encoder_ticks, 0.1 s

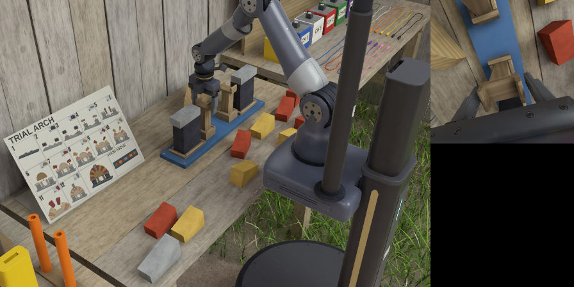R joints 6 50 82 0 47 -96, 546 -53 145, 0 0 -100, -100 0 0, 78. Torso joints 528. Base. Camera -467 1276 1197, 47 -65 -59, -81 -59 1
2119,2621,2985,2045,2583,955,78,528,0,0,2048

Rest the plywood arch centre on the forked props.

2118,2592,2983,2045,2614,955,78,528,0,0,2048
